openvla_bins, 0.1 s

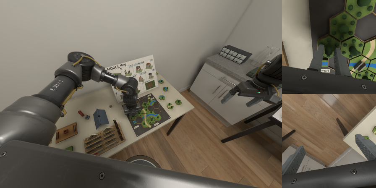R 484 45 477, 0 64 77, -99 -12 10, 110. L -59 156 697, 0 64 77, 96 -23 19, 23. Base. Head 9 50. Camera 673, 0 -64 -77

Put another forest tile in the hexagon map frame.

128 128 128 128 128 128 255 128 128 128 128 128 128 67 128 128 128 128 128
